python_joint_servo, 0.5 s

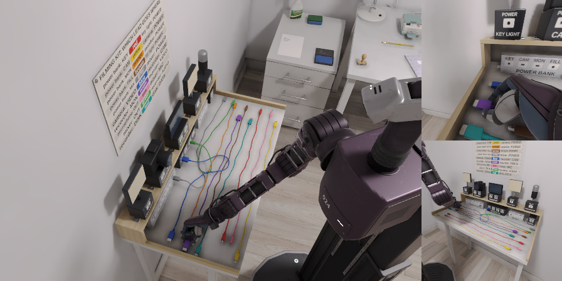R joints -9 22 -11 82 -13 -22 97, 438 -244 796, 47 43 -77, 67 -75 -1, 7, tips 13 25 104, 13 52 105, 6 36 57, -8 34 52, -16 31 48. Torso joints 823. Base. Camera 555 289 2048, -22 -58 -78, -93 36 0
arm.servo_j([-0.165, 0.392, -0.199, 1.433, -0.230, -0.383, 1.688])
arm.gripper.move(0.007)
arm.move_thumb(0.013, 0.025, 0.104)
arm.move_index(0.013, 0.052, 0.105)
arm.move_middle(0.006, 0.036, 0.057)
arm.move_ring(-0.008, 0.034, 0.052)
arm.move_little(-0.016, 0.031, 0.048)
torso.move(0.823)
base.move(0.000, 0.000, 0.000)

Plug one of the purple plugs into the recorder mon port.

arm.servo_j([-0.360, 0.390, 0.016, 1.760, -0.268, -0.659, 1.809])
arm.gripper.move(0.000)
arm.move_thumb(0.014, 0.034, 0.101)
arm.move_index(0.014, 0.044, 0.102)
